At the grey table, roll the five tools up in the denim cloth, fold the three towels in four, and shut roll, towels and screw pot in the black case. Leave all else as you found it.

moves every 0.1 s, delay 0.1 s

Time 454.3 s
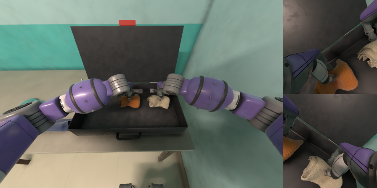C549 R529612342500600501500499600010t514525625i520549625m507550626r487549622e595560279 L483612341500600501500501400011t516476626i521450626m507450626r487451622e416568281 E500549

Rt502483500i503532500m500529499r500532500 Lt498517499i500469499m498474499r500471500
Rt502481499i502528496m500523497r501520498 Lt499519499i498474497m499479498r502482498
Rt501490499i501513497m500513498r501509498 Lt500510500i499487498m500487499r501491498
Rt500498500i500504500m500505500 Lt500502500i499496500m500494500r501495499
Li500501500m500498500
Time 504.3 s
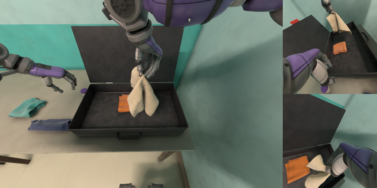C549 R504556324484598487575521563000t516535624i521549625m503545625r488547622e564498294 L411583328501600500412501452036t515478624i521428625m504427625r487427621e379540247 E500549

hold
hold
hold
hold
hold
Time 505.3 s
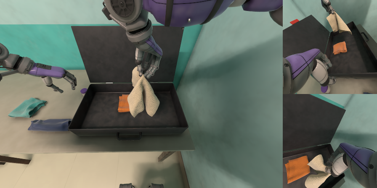C549 R504556324484598487575521563000t516535624i521549625m503545625r488547622e564498294 L411583328501600500412501452036t515478624i521428625m504427625r487427621e379540247 E500549

hold
hold
hold
hold
R500497500 L506500498500495500500
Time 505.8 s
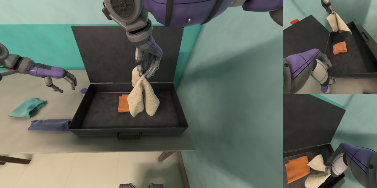C549 R504556324484598487575521563000t516535624i521549625m503545625r488547622e564498294 L411583328501600500412501452036t515478624i521428625m504427625r487427621e379540247 E500549

R501494500 L511500496500489500500
R501493499501499499500 L513500495500486500500
R501493499 L514500495500486500500
R500493499 L514500495500486500500
R501493499 L513500496500486500500
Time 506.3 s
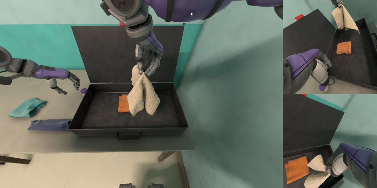C549 R504553324485598487575520563000t516535624i521549625m503545625r488547622e564497293 L417583326500600500424500435036t515478624i521428625m504427625r487427621e377538242 E500549

R501493499501500499500e498491496 L513500496500486500500
R501493499e498489495 L514500496500486500500
R501494498e498490495 L513499495501486500500
R501494499e499491495 L513500496501486500500
R501493499500500499500 L513500496500485499500
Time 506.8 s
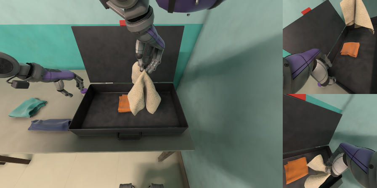C549 R504549323486598488575518564000t516535624i521549625m503545625r488547622e564492291 L424583324500600501444501417036t515478624i521428625m504427625r487427621e376535238 E500549

R501493499 L513500496500486499500
L508500497500492500500
hold
hold
hold
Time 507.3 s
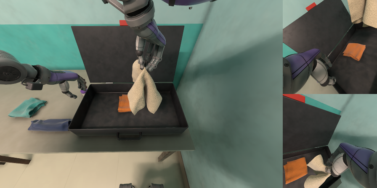C549 R505547323487598488575518564000t516535624i521549625m503545625r488547622e564490290 L428582323500600501458501409036t515478624i521428625m504427625r487427621e376535238 E500549

hold
hold
B500502500
B500504500
B500505500
B500506500
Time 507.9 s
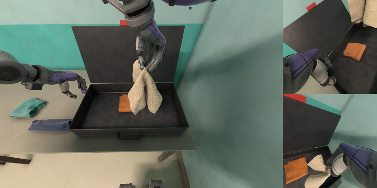C549 R505547323487598488575518564000t516535624i521549625m503545625r488547622e564490290 L428582323500600501458501409036t515478624i521428625m504427625r487427621e376535238 E500549

B501508500
B501509500
B500511500
B500512500
B501513500
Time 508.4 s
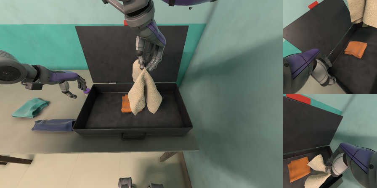C549 R505547323487598488575518564000t516535624i521549625m503545625r488547622e564490290 L428582323500600501458501409036t515478624i521428625m504427625r487427621e377535238 E500549

B501515500
B500516500
B500518500
B501519500
B501520500
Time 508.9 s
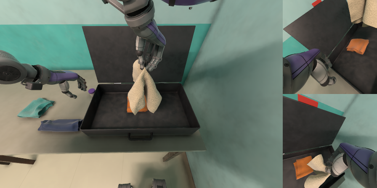C549 R505547323487598488575518564000t516535624i521549625m503545625r488547622e565490290 L428582323500600501458501409036t515478624i521428625m504427625r487427621e377535238 E500549

R500500501 B501521500
B501523500
B501524500
B501525500
B501527500
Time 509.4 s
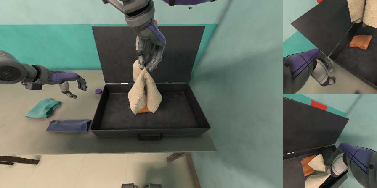C549 R505547323487598488575518564000t516535624i521549625m503545625r488547622e565490290 L428582323500600501458501409036t515478624i521428625m504427625r487427621e378535238 E500549

B501527500
B501528500
B501530500
B501531500
B501532500
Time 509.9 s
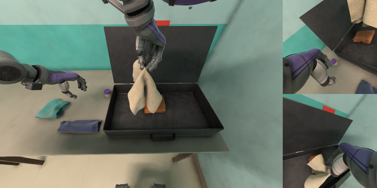C549 R505547323487598488575518564000t516535624i521549625m503545625r488547622e565490290 L428582323500600501458501409036t515478624i521428625m504427625r487427621e378535238 E500549

B501533500
B502534500
B502533500
B501534500
B501535500
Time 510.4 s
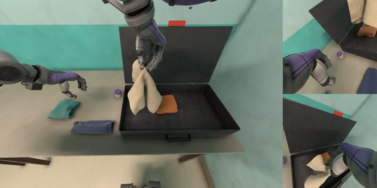C549 R505547323487598488575518564000t516535624i521549625m503545625r488547622e566490290 L428583323500600501458501409036t515478624i521428625m504427625r487427621e378535238 E500549

B501537500
B502538500
B502537500
B501538501
B501538501
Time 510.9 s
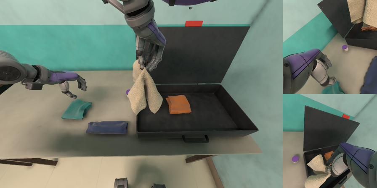C549 R505547323487598488575518564000t516535624i521549625m503545625r488547622e566490290 L428583323500600501458501409036t515478624i521428625m504427625r487427621e378535238 E500549

B502539500
B502540500
B501540500
B501540500
B502541500
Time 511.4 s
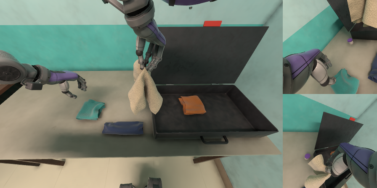C549 R505547323487598488575518564000t516535624i521549625m503545625r488547622e566490290 L428583323500600501458501409036t515478624i521428625m504427625r487427621e379535238 E500549

B502541500
B502541500
B501541500
B501542500
B502541500
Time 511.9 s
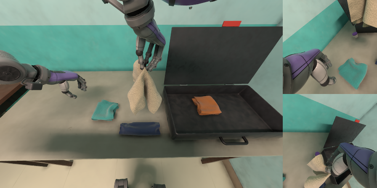C549 R505547323487598488575518564000t516535624i521549625m503545625r488547622e566490290 L428582323500600501458501409036t515478624i521428625m504427625r487427621e378535238 E500549

B502542500
B502541500
B501541500
B501540500
B502540500
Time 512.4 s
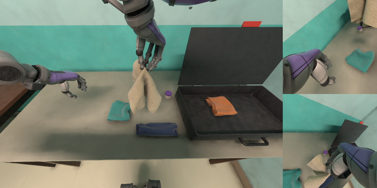C549 R505547323487598488575518564000t516535624i521549625m503545625r488547622e566490290 L428582323500600501458501409036t515478624i521428625m504427625r487427621e379535238 E500549

B502540500
B501539500
B501539500
B502539500
B502539500
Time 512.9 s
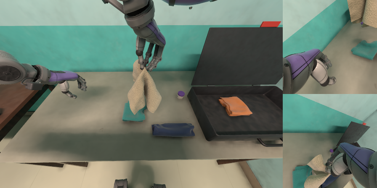C549 R505547323487598488575518564000t516535624i521549625m503545625r488547622e566490290 L428582323500600501458501409036t515478624i521428625m504427625r487427621e378535238 E500549

B501539500
B501538500
B502537501
B502536501
B501535500
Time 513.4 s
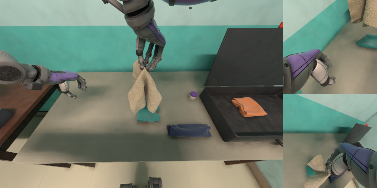C549 R505547323487598488575518564000t516535624i521549625m503545625r488547622e566490290 L428582323500600501458501409036t515478624i521428625m504427625r487427621e378535238 E500549

B501534500
B501533500
B501532500
B501532500
B502531500
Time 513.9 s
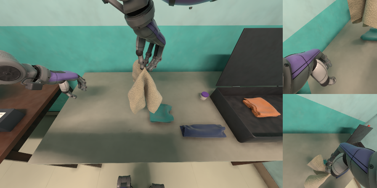C549 R505547323487598488575518564000t516535624i521549625m503545625r488547622e565490290 L428582323500600501458501409036t515478624i521428625m504427625r487427621e378535238 E500549

B502529500
B501528500
L501500500 B501528500
B501527500
B501525500
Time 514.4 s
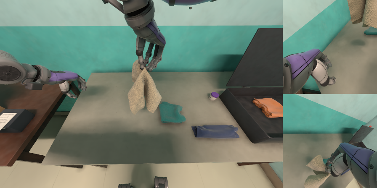C549 R505547323487598488575518564000t516535624i521549625m503545625r488547622e565490290 L428582323500600501458501409036t515478624i521428625m504427625r487427621e378535238 E500549

B501524500
B501523500
B501522500
B500520500
B500519500
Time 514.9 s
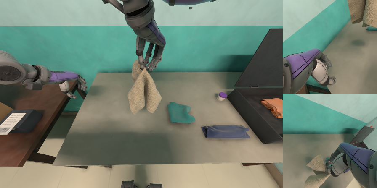C549 R505547323487598488575518564000t516535624i521549625m503545625r488547622e565490290 L428583323500600501458501409036t515478624i521428625m504427625r487427621e378535238 E500549

B501517500
B501516500
B501515500
B500514500
B500513500
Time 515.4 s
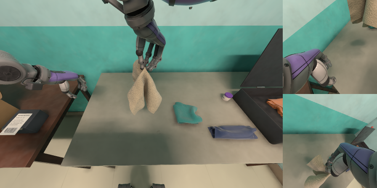C549 R505547323487598488575518564000t516535624i521549625m503545625r488547622e564490290 L428583323500600501458501409036t515478624i521428625m504427625r487427621e377535238 E500549

B500511500
B501510500
B501508500
B500506500
B500505500
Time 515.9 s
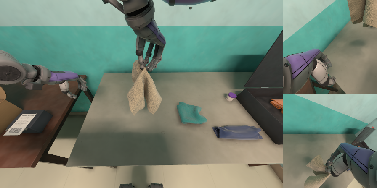C549 R505547323487598488575518564000t516535624i521549625m503545625r488547622e564490290 L428583323500600501458501409036t515478624i521428625m504427625r487427621e377535238 E500549

B500504500
hold
hold
hold
hold
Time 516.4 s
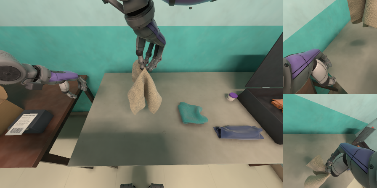C549 R505547323487598488575518564000t516535624i521549625m503545625r488547622e564490290 L428583323500600501458501409036t515478624i521428625m504427625r487427621e376535238 E500549

hold
hold
hold
hold
R501520501
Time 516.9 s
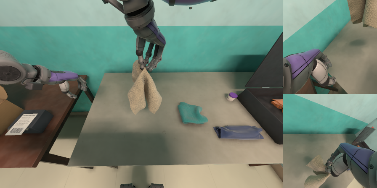C549 R505547323487598488575518564000t516535624i521549625m503545625r488547622e564490290 L428583323500600501458501409036t515478624i521428625m504427625r487427621e376535238 E500549

R501539502501499499500
R502547503501498498500
R501542504502498499500
R501540504502499499500e496516508
R501536505501499499500e495515507
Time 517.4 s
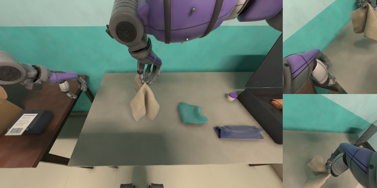C549 R505567325489599490574515566000t516535624i521549625m503545625r488547622e563499294 L428583323500600501458501409036t515478624i521428625m504427625r487427621e376535238 E500549

R500533508501498499500e494516507
R500530511502498498500e494517507
R500527514502498498500e492514506
R500525517502498499500
R499525518502497499500
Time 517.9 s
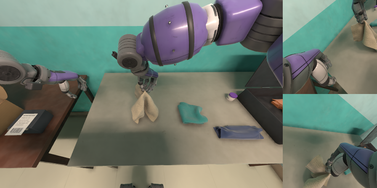C549 R506584331492599492572511568000t516535624i521549625m503545625r488547622e560507298 L428582323500600501458501409036t515478624i521428625m504427625r487427621e376535238 E500549

R500525519502497498500
R500525519502498498500
R500525519502499499500
R500525519502499499500
R499524519502498499500e492525504
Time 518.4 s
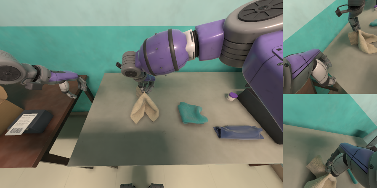C549 R506598341495600495570507571000t516535624i521549625m503545625r488547622e555517301 L428582323500600501458501409036t515478624i521428625m504427625r487427621e376535238 E500549

R500524520502498498500e492525503
R500523521502499498500
R500522521503499499500
R500522522503499499500e491523500
R499523523502498499500e490528499
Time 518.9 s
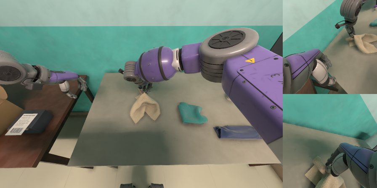C549 R506611353499600498568502573000t516535624i521549625m503545625r488547622e550529302 L428582323500600501458501409036t515478624i521428625m504427625r487427621e376535238 E500549

R500520521502499499500
R500512513502499499500
hold
hold
R500500500
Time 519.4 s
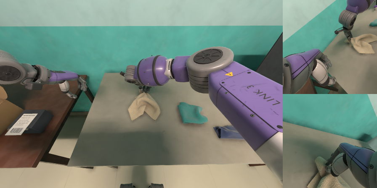C549 R506617360500600500567500575000t516535624i521549625m503545625r488547622e545538302 L428582323500600501458501409036t515478624i521428625m504427625r487427621e376535238 E500549

hold
Rt502525490i498484493m502495497r500502500
Rt501512495i499497498m501504499r499511502
Rt499493500i500517502m501521501r499525503
Rt499484501i500524501m500523501r499523500
Rt499482501i500524499m501524501r501514498
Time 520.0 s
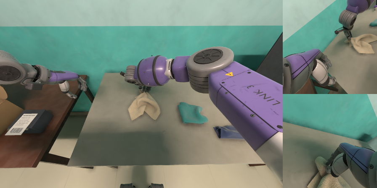C549 R506617360500600500567500575008t515534623i521556627m503558625r487564624e545538302 L428582323500600501458501409036t515478624i521428625m504427625r487427621e376535238 E500549

Rt500488501i500514498m501513500r501507498
Rt500496500i500505499m500506499
Rm500501499
Rt500501500i500499500
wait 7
R501487500500498500500 L506502499500497500500
